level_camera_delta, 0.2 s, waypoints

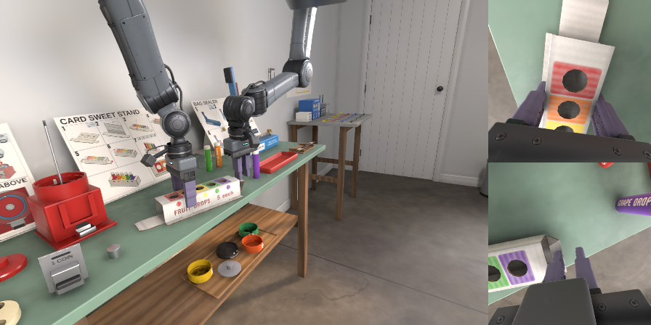R -22 268 764, -1 99 13, 79 -7 61, 19. L -180 288 644, 0 100 0, -61 0 79, 62. Base. Camera 1176, -2 29 96, 100 6 0

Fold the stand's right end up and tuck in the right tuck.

R494499496500500500501 L501503499500500500491 B500500500
